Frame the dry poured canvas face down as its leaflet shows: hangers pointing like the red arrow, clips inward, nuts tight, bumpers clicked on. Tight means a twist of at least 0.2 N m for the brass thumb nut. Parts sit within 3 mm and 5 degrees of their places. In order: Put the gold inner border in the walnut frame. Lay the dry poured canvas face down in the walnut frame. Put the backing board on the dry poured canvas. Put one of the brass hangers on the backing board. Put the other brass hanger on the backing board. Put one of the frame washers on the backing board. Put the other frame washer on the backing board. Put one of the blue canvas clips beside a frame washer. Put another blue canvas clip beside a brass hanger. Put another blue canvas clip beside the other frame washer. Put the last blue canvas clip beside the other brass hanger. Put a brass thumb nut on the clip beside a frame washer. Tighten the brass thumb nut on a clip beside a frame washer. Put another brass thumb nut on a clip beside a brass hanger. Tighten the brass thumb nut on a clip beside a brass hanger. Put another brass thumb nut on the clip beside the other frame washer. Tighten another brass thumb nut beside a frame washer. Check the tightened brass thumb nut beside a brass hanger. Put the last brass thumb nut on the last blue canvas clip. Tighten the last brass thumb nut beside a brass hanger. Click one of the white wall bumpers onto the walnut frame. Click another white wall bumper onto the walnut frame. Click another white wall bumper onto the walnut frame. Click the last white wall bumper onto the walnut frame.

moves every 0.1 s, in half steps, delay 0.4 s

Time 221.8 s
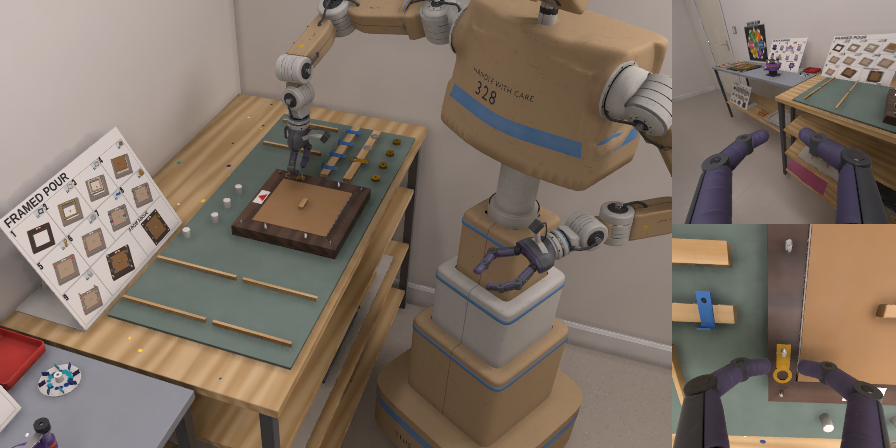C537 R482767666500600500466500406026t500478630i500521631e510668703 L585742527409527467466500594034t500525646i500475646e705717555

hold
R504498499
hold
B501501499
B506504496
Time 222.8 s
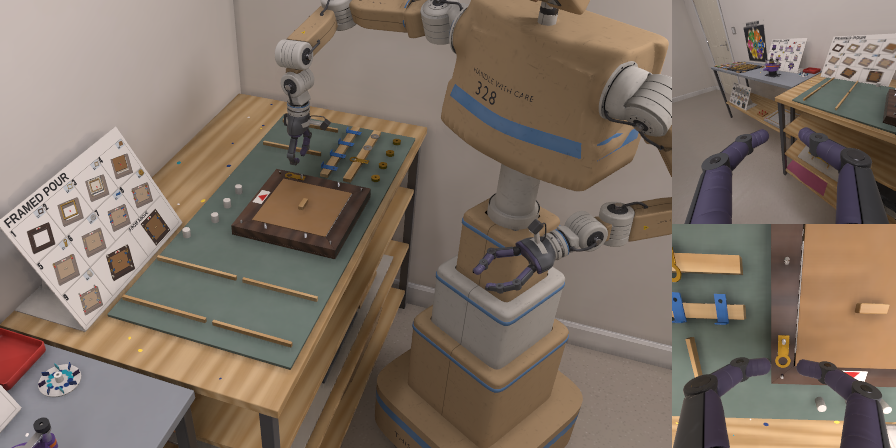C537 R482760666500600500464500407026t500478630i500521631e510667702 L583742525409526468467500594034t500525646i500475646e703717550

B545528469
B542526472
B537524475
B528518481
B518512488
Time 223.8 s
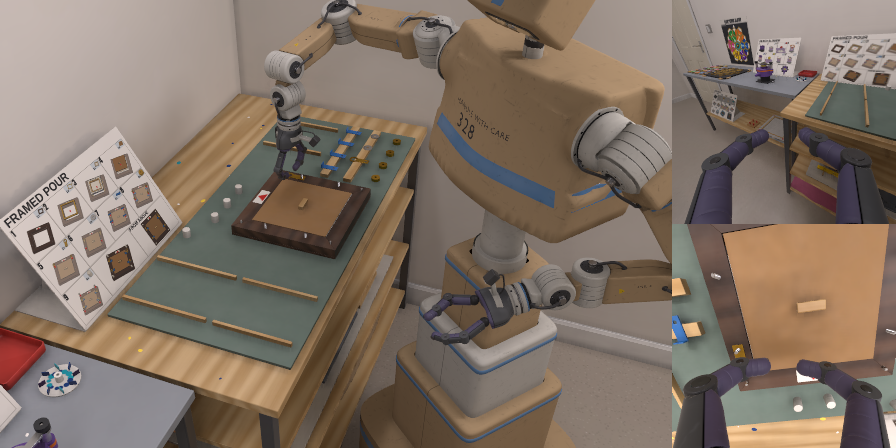C537 R477760647500600500450500414026t500478630i500521631e512666681 L554743492405527483483500598034t500525646i500475646e678717500

hold
hold
hold
hold
hold
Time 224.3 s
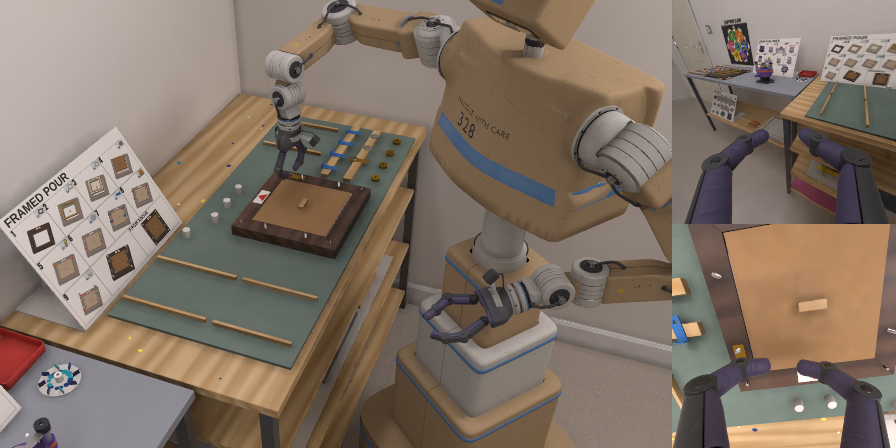C537 R477760648500600500450500414026t500478630i500521631e511667681 L554743493405527483483500598034t500525646i500475646e677717500

R524500518500498500500t500499500i500501500
R547502541500496500500
R571504567500494500500
R588508580500492500500
R593508587500490500500
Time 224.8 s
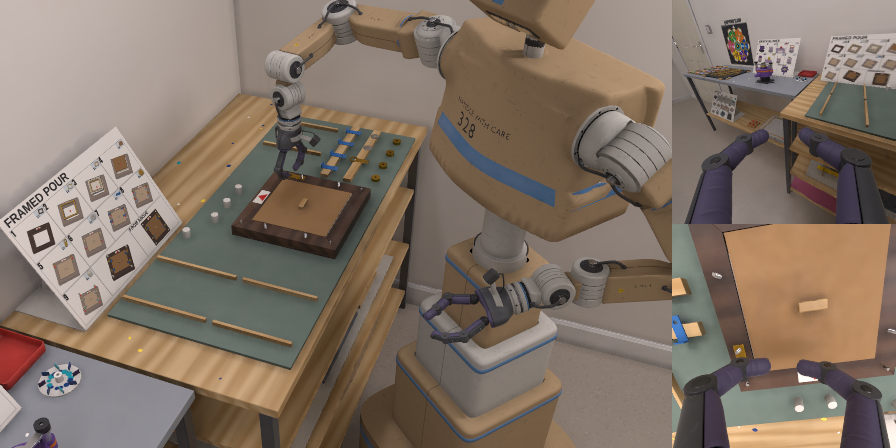C537 R479760649500600500450500413026t500478630i500521631e513666682 L554743493405527483483500598034t500525646i500475646e677717500

R593508587498490500500
R595508587498490500500e584456540
R595508587500490500500e580458531
R593510585500492500500e570462520
R593514585500492498500e558466513
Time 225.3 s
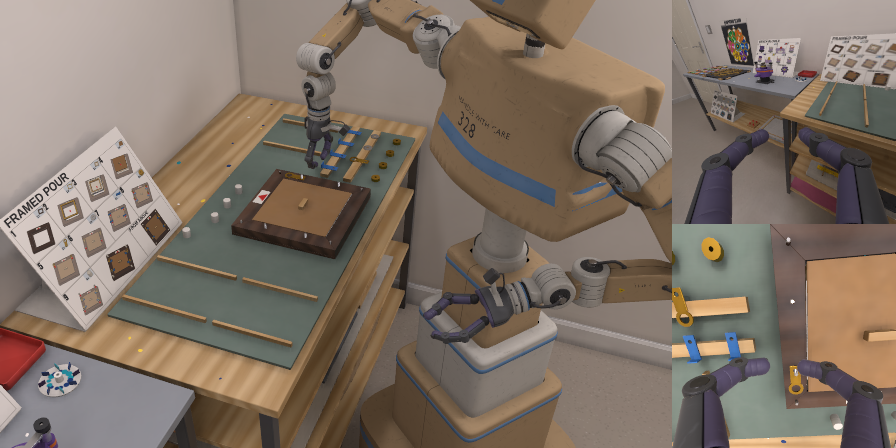C537 R498762668500600501456500410028t500477630i500522631e527660694 L555742493405527483483500598034t500525646i500475646e677717500

R573520567500492500500e540482508
R553524548500494500500
R528524527
R513522512500498500500
R504514501
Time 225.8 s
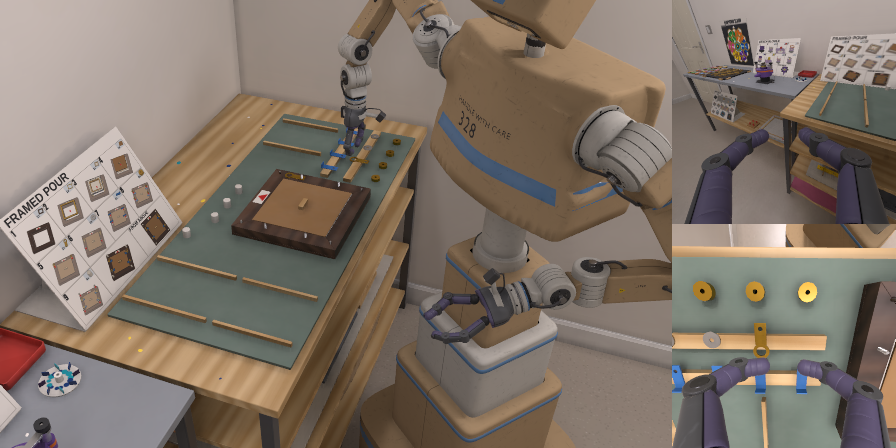C537 R524767692500600500465500406028t500477630i500522631e549648702 L555742493405527483483500598034t500525646i500475646e677718500

R502506498
hold
hold
hold
R502506498
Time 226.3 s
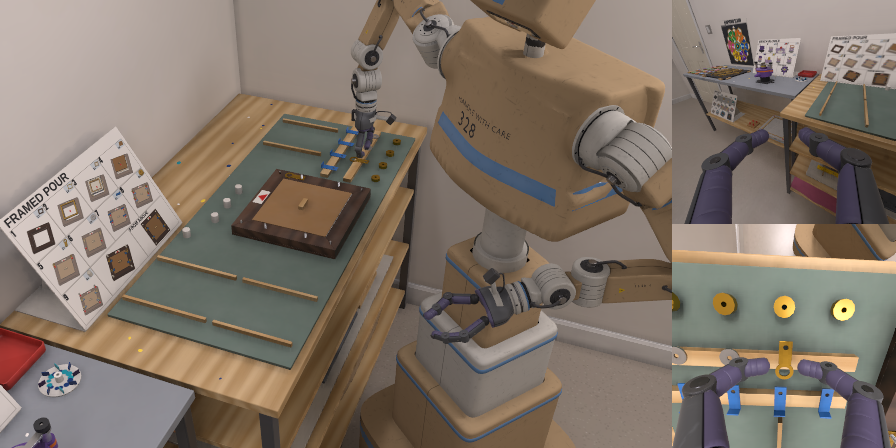C537 R528773696500600500466500406028t500477630i500522631e548650702 L555742493405527483483500598034t500525646i500475646e677717500

R501516496
R501526494
R501528496
R499522496e467516490
R500512498t500506500i500495500
R502504498
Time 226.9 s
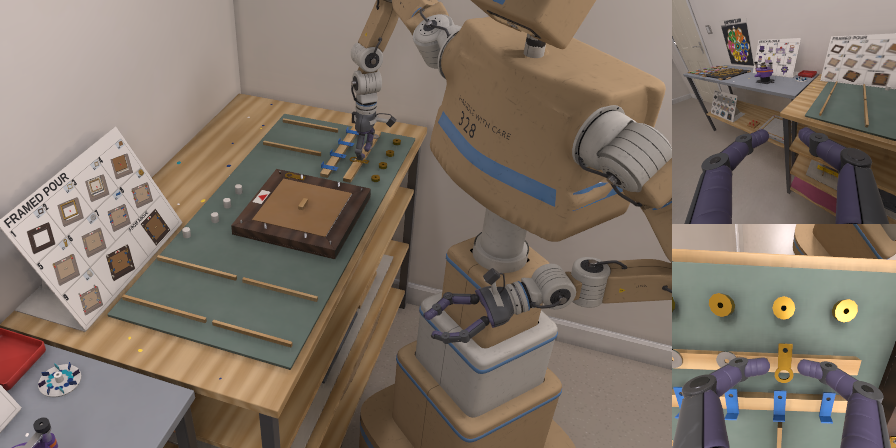C537 R528775695500600500466500406028t500477630i500522631e545653701 L555742493405527483483500598034t500525646i500475646e677717500

Ri500495500
Rt500503500i500495500
R502498500i500495500
Rt500503500i500495500
Rt500503500i500494500
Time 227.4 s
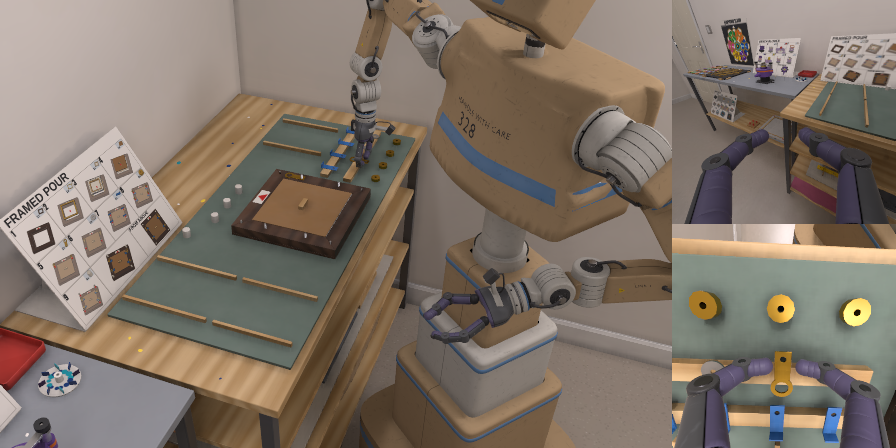C537 R528780695500600500466500406019t500482630i500518631e540655700 L555742493405527483483500598034t500525646i500475646e677717500

Rt500501500i500500499
Rt500504497i500492495
Rt500509494i500485490
R500492498t500512491i500480486
R499468494i500480487
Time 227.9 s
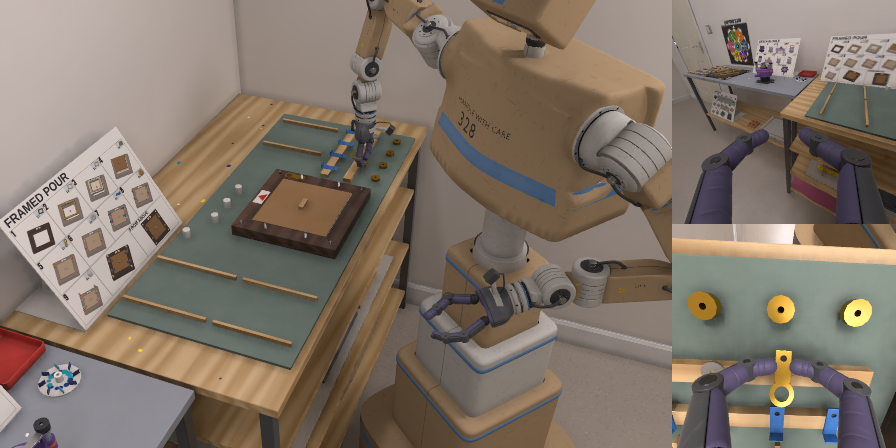C537 R528780695500600500466500406012t500485631i500513632e540655700 L555742493405527483483500598034t500525646i500475646e677717500

R493442485t500513492i500479487
R468436455t500512492i500480488
R442446424t500513492i500479487
R423468406t500513491
R415486395i500479486
